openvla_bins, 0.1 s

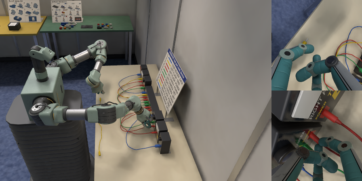R 100 230 1477, 49 65 58, -86 46 22, 19, tips 0 28 101, 8 9 145, -8 9 146. L -276 3 1692, 5 31 95, 13 -95 30, 24, tips 0 -29 102, 14 -7 146, -13 -8 147. Base. Camera 1127, 4 -80 -60

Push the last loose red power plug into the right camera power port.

129 128 128 128 128 128 10 128 128 128 128 128 128 128 128 128 128 128 128 128 128 128 43 128 128 128 128 128 128 128 128 128 128 128 128
